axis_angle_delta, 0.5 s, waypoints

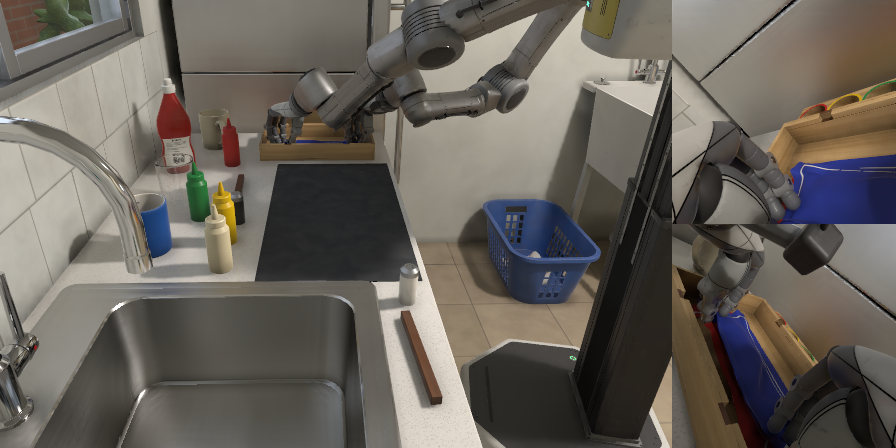R 619 -146 942, 15 -12 -98, 77 -60 19, 15, tips 16 35 135, 25 66 135, 7 66 135, -11 66 131. L 804 -107 941, 18 -13 -97, -78 58 -23, 14, tips 16 -36 134, 24 -66 136, 6 -66 135, -11 -66 132. Base. Camera 431 1155 1400, 16 -87 -47, -98 -18 0

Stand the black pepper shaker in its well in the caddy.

right position: -0.4 0.4 0.2; gripper: 1.5; thumb: 0.0 0.0 0.0; index: 0.0 0.0 0.0; middle: 0.0 0.0 0.0; ring: 0.0 -0.1 0.0
left position: -0.5 0.4 0.2; thumb: 0.0 0.1 0.0; index: 0.0 0.0 0.0; middle: 0.0 0.0 0.0; ring: 0.0 0.0 0.0
base: 0.0 0.0 0.0
